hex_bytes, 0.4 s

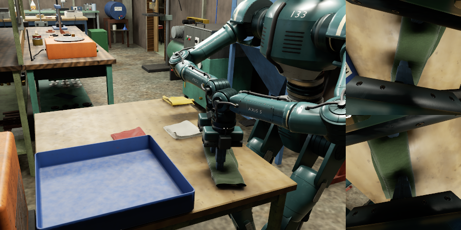R 145 489 930, 0 100 1, -100 0 -8, 0. L 149 490 823, -1 100 -1, 100 1 6, 0. Base. Camera 518, 1 37 93, 100 -2 0

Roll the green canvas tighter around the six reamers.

80387D807800800800F577F878980E800800800FD4800800800
